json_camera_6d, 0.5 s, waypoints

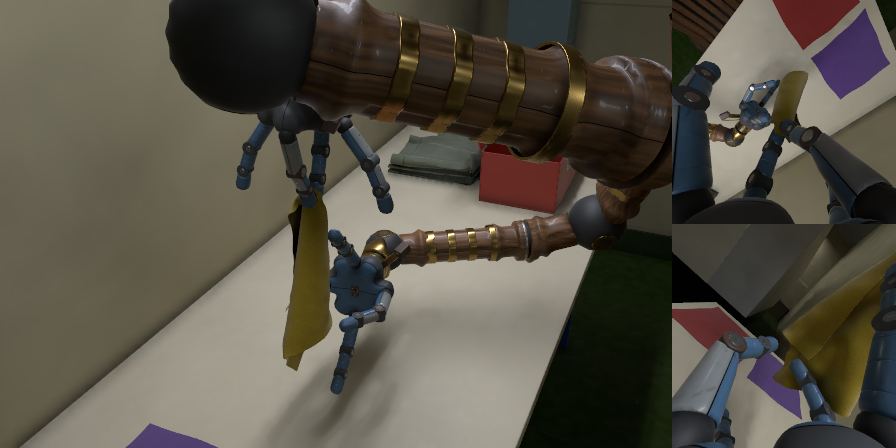R -7 159 1120, -37 37 -85, -93 -13 34, 31, tips 0 -25 179, 146 0 158, 0 26 179, -146 0 158. L -36 -47 1000, 4 88 48, -41 45 -79, 0, tips 0 9 182, 116 0 177, 1 -10 183, -115 0 177. Base. Camera 870, -4 -88 -47
{"right": {"position": [-0.007, 0.159, 1.120], "rotation": [-0.014, -0.918, -0.397, -0.929, -0.135, 0.344], "gripper": 0.031, "thumb": [0.000, -0.025, 0.179], "index": [0.146, 0.000, 0.158], "middle": [0.000, 0.026, 0.179], "ring": [-0.146, 0.000, 0.158]}, "left": {"position": [-0.036, -0.047, 1.000], "rotation": [0.910, 0.164, -0.380, -0.412, 0.449, -0.793], "gripper": 0.000, "thumb": [0.000, 0.009, 0.182], "index": [0.116, 0.000, 0.177], "middle": [0.001, -0.010, 0.183], "ring": [-0.115, 0.000, 0.177]}, "base": [0.000, 0.000, 0.000]}

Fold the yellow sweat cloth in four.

{"right": {"position": [-0.013, 0.140, 1.112], "rotation": [-0.014, -0.917, -0.398, -0.929, -0.135, 0.344], "gripper": 0.031, "thumb": [0.000, -0.025, 0.179], "index": [0.146, 0.000, 0.157], "middle": [0.000, 0.025, 0.179], "ring": [-0.146, 0.000, 0.157]}, "left": {"position": [-0.036, -0.047, 1.000], "rotation": [0.910, 0.164, -0.380, -0.412, 0.448, -0.794], "gripper": 0.000, "thumb": [0.000, -0.020, 0.165], "index": [0.116, 0.000, 0.177], "middle": [0.000, 0.030, 0.157], "ring": [-0.115, 0.000, 0.177]}, "base": [0.000, 0.000, 0.000]}
